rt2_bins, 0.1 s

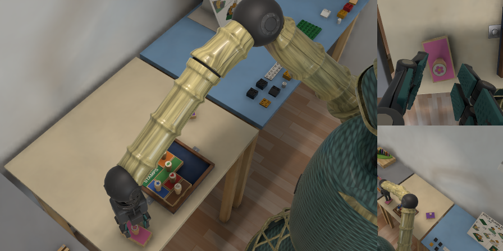R 570 321 91, -1 1 -100, -56 -83 0, 44. Camera 246 648 1170, 25 -52 -81, -90 -44 0

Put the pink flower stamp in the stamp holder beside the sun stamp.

0 128 128 121 128 128 128 155
